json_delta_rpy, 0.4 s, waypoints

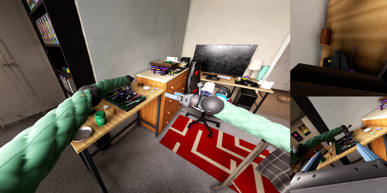R 653 -240 1064, 76 64 -7, 60 -74 -29, 110. L 1222 80 867, 66 18 -73, -58 -50 -64, 2. Camera 154 -16 1338, 87 -10 -48, -12 -99 0

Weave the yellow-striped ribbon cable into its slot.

{"right": {"position": {"x": 0.0, "y": -0.2, "z": -0.4}, "rotation": {"roll": 0.0, "pitch": -0.1, "yaw": 0.0}}, "left": {"position": {"x": 2.0, "y": 0.0, "z": 2.0}, "rotation": {"roll": -0.1, "pitch": -0.4, "yaw": -0.1}, "grip": 0.00}}
